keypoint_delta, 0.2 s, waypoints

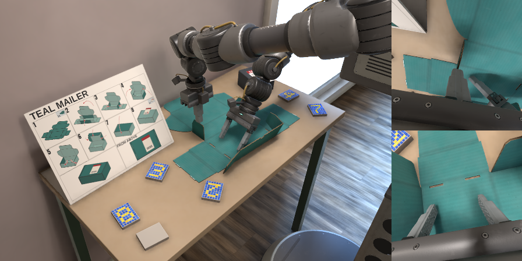R 130 857 1010, -42 83 -37, -66 0 75, 80. L 15 783 1047, 9 99 -10, 75 0 66, 0. Camera 875, 0 62 78, 100 0 0

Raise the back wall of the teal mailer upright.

R498507499506502499499502505 L497502501529499526475501478
